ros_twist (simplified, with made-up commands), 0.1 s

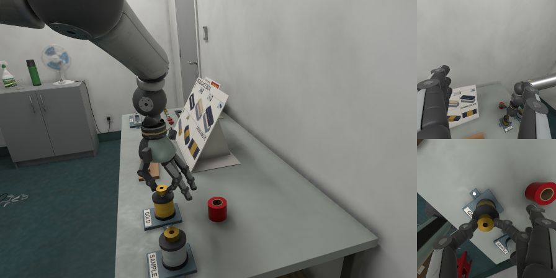R 460 -343 97, 1 0 -100, 46 -89 0, 24, tips 0 -24 144, 23 78 145, 0 18 146, -23 82 144. L 516 -42 613, 59 -79 -15, -80 -60 2, 126, tips 0 76 145, 23 -74 147, 0 -74 147, -23 -74 147. Base. Camera 131 -853 476, 65 65 -39, 69 -72 -5

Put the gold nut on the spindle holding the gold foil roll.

right_twist: {linear: {x: -0.001, y: 0.001, z: -0.007}, angular: {x: 0.00, y: 0.00, z: 0.00}}
right_gripper: {position: 0.010}
right_thumb: {thumb_x: 0.000, thumb_y: 0.000, thumb_z: 0.000}
right_index: {index_x: 0.000, index_y: 0.000, index_z: 0.000}
right_middle: {middle_x: 0.000, middle_y: 0.000, middle_z: 0.000}
right_ring: {ring_x: 0.000, ring_y: 0.000, ring_z: 0.000}
left_twist: {linear: {x: 0.000, y: 0.000, z: 0.000}, angular: {x: 0.00, y: 0.00, z: 0.00}}
left_gripper: {position: 0.126}
left_thumb: {thumb_x: 0.000, thumb_y: 0.000, thumb_z: 0.000}
left_index: {index_x: 0.000, index_y: 0.000, index_z: 0.000}
left_middle: {middle_x: 0.000, middle_y: 0.000, middle_z: 0.000}
left_ring: {ring_x: 0.000, ring_y: 0.000, ring_z: 0.000}
cmd_vel: {linear: {x: 0.000, y: 0.000}, angular: {z: 0.00}}
